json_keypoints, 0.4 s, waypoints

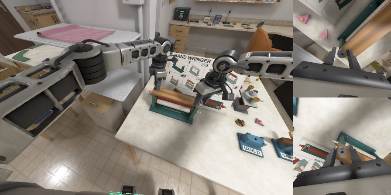R 439 -228 172, 0 0 -100, -40 92 0, 40. L 553 -23 173, 0 0 -100, -98 -22 0, 37. Base. Head 4 48. Camera 119 5 545, 67 5 -74, 7 -100 0
{"right": {"points": [438.5, -228.4, 292.4, 451.0, -255.9, 172.5, 427.1, -200.6, 172.4]}, "left": {"points": [552.8, -22.7, 292.7, 524.6, -29.6, 172.7, 580.5, -16.9, 172.6]}, "base": [0.0, 0.0, 0.000], "head": [0.071, 0.837]}

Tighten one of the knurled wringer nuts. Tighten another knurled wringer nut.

{"right": {"points": [438.3, -228.3, 292.3, 444.6, -247.4, 172.3, 433.2, -208.8, 172.3]}, "left": {"points": [552.7, -22.6, 292.6, 532.6, -25.2, 172.6, 572.4, -21.3, 172.6]}, "base": [-0.1, 0.0, 0.000]}
